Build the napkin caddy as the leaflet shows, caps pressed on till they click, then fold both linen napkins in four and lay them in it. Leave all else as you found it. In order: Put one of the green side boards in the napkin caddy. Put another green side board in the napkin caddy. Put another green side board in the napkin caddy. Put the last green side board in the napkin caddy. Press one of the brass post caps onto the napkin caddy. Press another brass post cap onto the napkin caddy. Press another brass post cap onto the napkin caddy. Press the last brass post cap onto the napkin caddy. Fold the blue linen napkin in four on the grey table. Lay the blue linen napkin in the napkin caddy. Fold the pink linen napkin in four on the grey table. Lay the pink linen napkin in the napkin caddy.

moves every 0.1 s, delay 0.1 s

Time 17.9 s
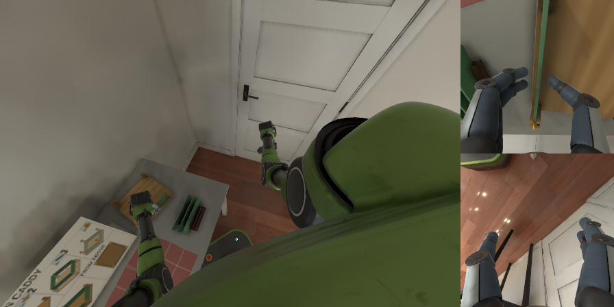C557 R562721385500600500450500587126t500425646i512574647m488574647e547643317 L389730306507600494416509553032t500526645i512476646m488477646e442655225

L546473491501492502500
L562483487502490502500i500499501
L571489486502489502500
L574492486502489502500
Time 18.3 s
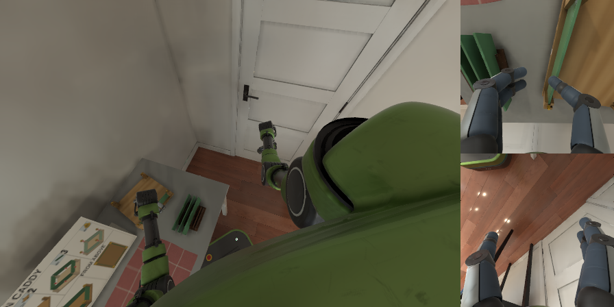C557 R562721385500600500450500587126t500425646i512574647m488574647e547643317 L402720303505600496412506546034t500527645i512475646m488475647e447656217

L574494486502491503500
L572495486502492502500
L569497487501494502500
L557504489501495501500
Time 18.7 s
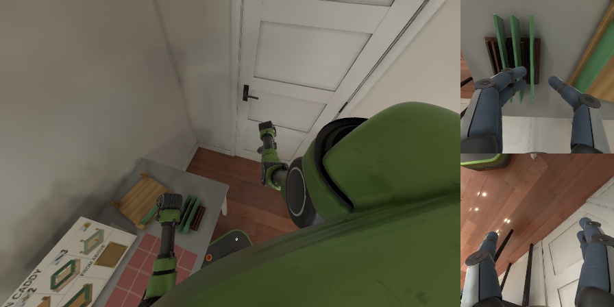C557 R561721386500600500450500587126t500425646i512574647m488574647e546643317 L427717299501600499407502536035t500527645i512474647m488475647e448656207

L544513491
L527522494500498500500
L514525497
L505521498
